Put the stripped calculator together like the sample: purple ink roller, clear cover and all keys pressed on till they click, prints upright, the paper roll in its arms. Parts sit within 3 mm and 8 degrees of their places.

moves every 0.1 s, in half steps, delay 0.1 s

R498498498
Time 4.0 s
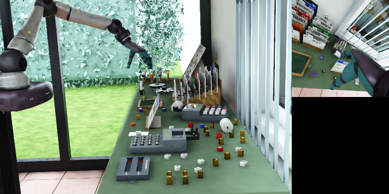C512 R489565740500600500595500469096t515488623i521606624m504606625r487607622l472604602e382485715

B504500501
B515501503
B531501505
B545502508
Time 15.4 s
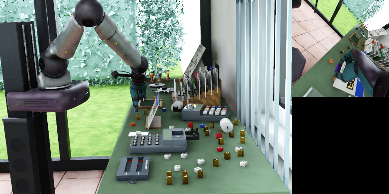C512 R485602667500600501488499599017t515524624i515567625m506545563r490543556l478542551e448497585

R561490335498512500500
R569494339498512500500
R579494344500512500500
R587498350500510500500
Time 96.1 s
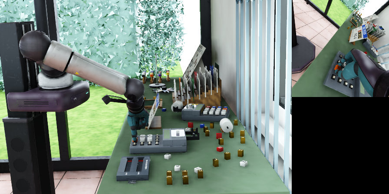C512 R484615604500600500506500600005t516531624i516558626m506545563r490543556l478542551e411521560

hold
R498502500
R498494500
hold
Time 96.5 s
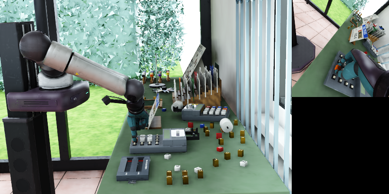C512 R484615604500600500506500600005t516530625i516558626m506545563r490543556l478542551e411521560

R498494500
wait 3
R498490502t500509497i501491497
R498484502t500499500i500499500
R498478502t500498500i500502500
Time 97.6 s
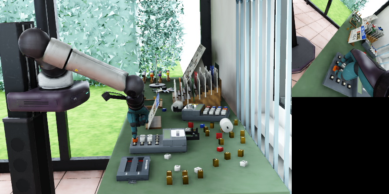C512 R485611604500600500506500600013t516526625i515563626m506545563r490543556l478542551e411519561

R594460582500508500500i500505500m500500506r501497504l501499503
R616476600500510500500m500501506r500499505l501499505
R628488611500510500500m500500505
R630496613500512498500t500501500l500500504
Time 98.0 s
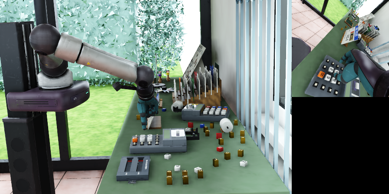C512 R497605614499600500509500600025t515519625i515574626m506543571r490539562l478539556e421516563

R632500615500512498500t500501500r500500502
R630504615500512498500r500500501l500500501
R632508615500512498500e633524569
R632512615500512498500e629530577
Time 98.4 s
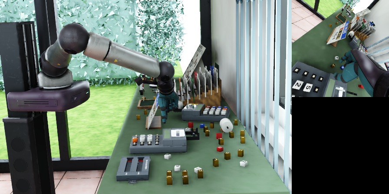C512 R520605633499600500516500599024t515519625i515575626m506543574r490540566l478539559e448518574

R632514613500512498500e624538584
R630518613500512498500
R626524611500512498500
R616534600500510498500
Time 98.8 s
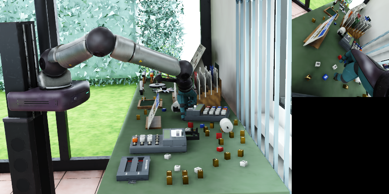C512 R540607651499600500522500598024t515519625i515575626m506543574r490540566l478539559e467524587

R600542586500508498500
R571544561498506498500
R541542535
R518530514
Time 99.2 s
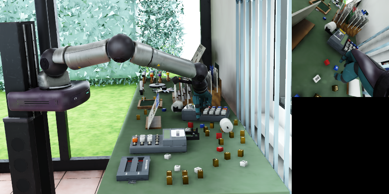C512 R555612663499600500526500597024t515519625i515575626m506543574r490540566l478539559e477530598

R506516504500502498500
hold
hold
hold
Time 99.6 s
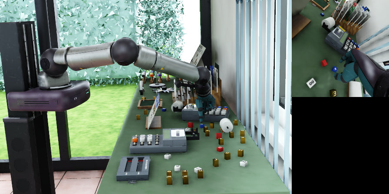C512 R557616665500600500527500596024t515519625i515575626m506543574r490540566l478539559e479533601

hold
hold
R496498498
R496498496
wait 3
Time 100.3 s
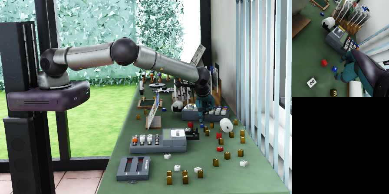C512 R557616665500600500527500596024t515519625i515575626m506543574r490540566l478539559e479533601

hold
R498512500t500505500i500494500
R498526500
R498534500t500505500i500494500
R498534500t500505500i500494500
Rt500504500i500494500
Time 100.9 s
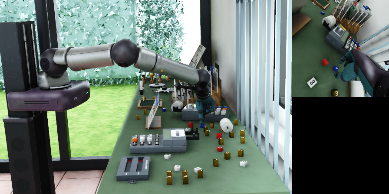C512 R557620665500600500527500596016t515524625i515569626m507543574r490540566l478539559e479535601

R498512498t500505500i501494500
Rt500505500i501493500
Rt500505500i501494500
Rt499505500i500494500
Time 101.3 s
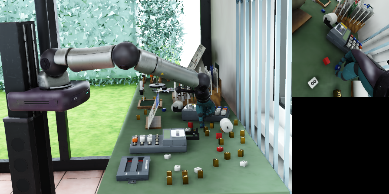C512 R557622665500600500527500596007t515530625i516561626m507543574r490540566l478539559e480536601

Rt500503499i500496499
Rt501507498i501492497m500500498r500501499l501500499
Rt501512496i502488495m500500497r500500497l501500497
Rm500500497
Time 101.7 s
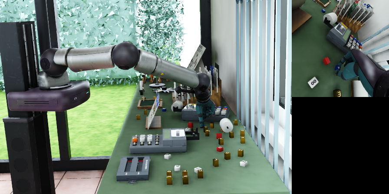C512 R557623665500600500527500596005t515531625i516559626m507543573r490540565l479539558e480536601

R498498500t501513496i502488496m500500497r500500497
R498496500m500500497r500500497l501501497
R494484498500502500500m500500497
R488466490500506500500m500500497r500500497
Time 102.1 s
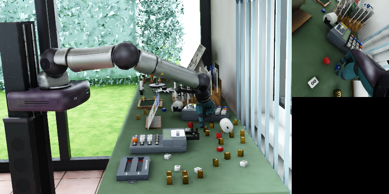C512 R557622665500600500527500596005t515532624i516559626m507543570r490540561l479539555e480536601

R465446467500518500500m500500497r500501497l500500498
R437434441500532500500e433416427
R408436414500546500500i502487496m500500497r500501498l500500498e404392410
R390444396502556500500e386378414
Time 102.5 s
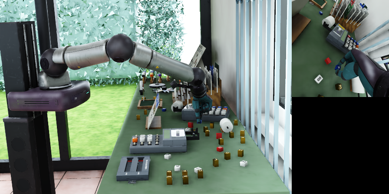C512 R552615660500600499537500593005t515532624i516559626m507544566r490541558l479540553e475529596

R378456388502560500500e375370430
R374464383502564500500m500501498r500501499l500501499e373370451
R372470383500564502500e373374471
R372472383500566502500
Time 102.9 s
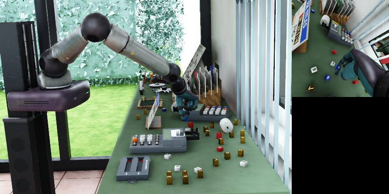C512 R534608642501600500565499576005t515532624i516559626m507544564r490541557l479540552e457509584

R372474383500566502500r499501499l500501499
R372476383500566500500
R370480383500564500500
R370484383500564500500
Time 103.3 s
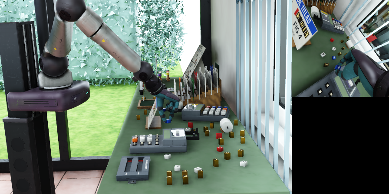C512 R515604624501600500587499549005t515532624i516559626m507545563r490542556l478542551e437491583

R372490383500564502500
R374496383500564502500
R384510394500560502500
R398524408500552502500
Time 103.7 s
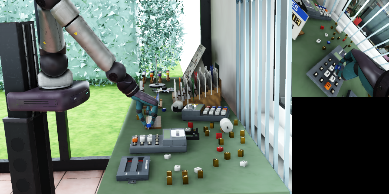C512 R493603604500600500599500513005t515532624i516559626m507545563r490542556l478542551e416479587

R427532435500538500500
R455536461498522500500
R478526482
hold
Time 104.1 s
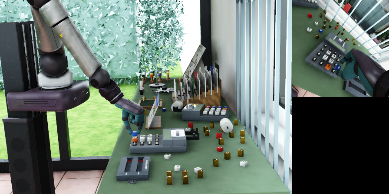C512 R484608595500600500600500496005t515532624i516559626m507545563r490542556l478542551e413479586

hold
hold
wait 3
R500500502
hold
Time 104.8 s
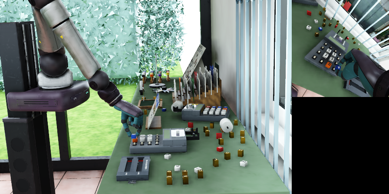C512 R484608595500600500600500496005t515532624i516559626m507545563r490542556l478542551e414480586

hold
R500500502
hold
hold
R500510502500504500500t502514496i503485495r500501500
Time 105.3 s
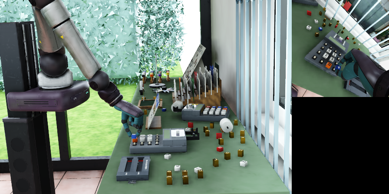C512 R484609595500600500600500496005t515532624i516559626m507545563r490542556l478542551e415480586

R500522502500506500500t502517495i503482494
R500528502i503482493
R498528500500504500500t502518494
R498526500
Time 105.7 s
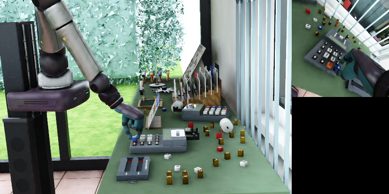C512 R484612595500600500600500494005t515531624i516559626m507545563r490543556l478542551e419482585

R498524500
R498522502
R498518502
R498514502
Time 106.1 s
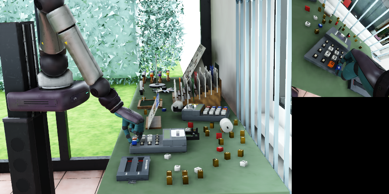C512 R484615595500600500600500493005t515531624i516559626m507545563r490543556l478542551e421484583

hold
R498502502
R498494502
R498492502
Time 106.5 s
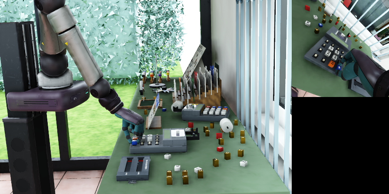C512 R484615595500600500600500493005t515531624i516558625m507545563r490543556l478542551e421484583

hold
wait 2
R498490500t502514496i502487496
R498484500t501505499i501496499
R498478500t500499500i500501500
